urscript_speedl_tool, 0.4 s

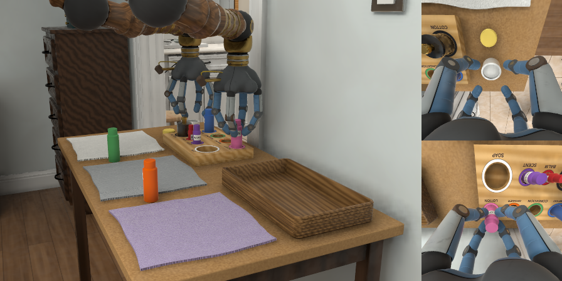R 72 327 1279, 0 100 0, 35 0 94, 26, tips 0 -24 178, 23 0 179, 1 22 179, -22 0 179. L -68 329 1546, 0 100 0, -94 0 35, 77, tips 0 49 179, 48 0 179, 0 -49 179, -48 0 179. Base. Camera 408, 0 27 96, 100 0 0

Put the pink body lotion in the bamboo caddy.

speedl(in_tool([0.000, -0.001, 0.019, 0.00, 0.00, 0.00]), a=5) # right
rq_move(240) # right
set_thumb([0.000, 0.000, 0.000]) # right
set_index([0.000, 0.000, 0.000]) # right
set_middle([0.000, 0.000, 0.000]) # right
set_ring([0.000, 0.000, 0.000]) # right
speedl(in_tool([0.000, 0.000, 0.000, 0.00, 0.00, 0.00]), a=5) # left
rq_move(154) # left
set_thumb([0.000, 0.000, 0.000]) # left
set_index([0.000, 0.000, 0.000]) # left
set_middle([0.000, 0.000, 0.000]) # left
set_ring([0.000, 0.000, 0.000]) # left
set_base([0.000, 0.000, 0.000])
